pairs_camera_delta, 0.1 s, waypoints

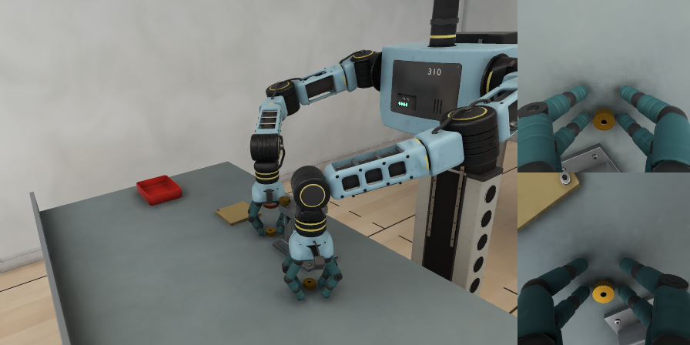R 30 142 1027, 6 93 37, 100 -8 2, 34, tips 19 -25 131, 19 25 132, -19 25 131, -19 -25 131. L 107 233 787, 6 93 37, -100 8 -2, 34, tips 18 25 131, 19 -25 131, -19 -25 131, -19 25 131. Base. Camera 530, -6 -93 -37

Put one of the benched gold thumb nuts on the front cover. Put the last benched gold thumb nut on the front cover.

R: position x=+0 y=+0 z=+0 rotation rx=+0.0 ry=-0.7 rz=-0.5 grip=-13 thumb thumb_x=+0 thumb_y=+6 thumb_z=+0 index index_x=+0 index_y=-6 index_z=+0 middle middle_x=+0 middle_y=-6 middle_z=+0 ring ring_x=+0 ring_y=+5 ring_z=+0 | L: rotation rx=+0.1 ry=-0.2 rz=-0.3 grip=-10 thumb thumb_x=+0 thumb_y=-5 thumb_z=+0 index index_x=+0 index_y=+4 index_z=+0 middle middle_x=+0 middle_y=+5 middle_z=+0 ring ring_x=+0 ring_y=-5 ring_z=+0 | base forward=+0 left=+0 turn_left=+0.0
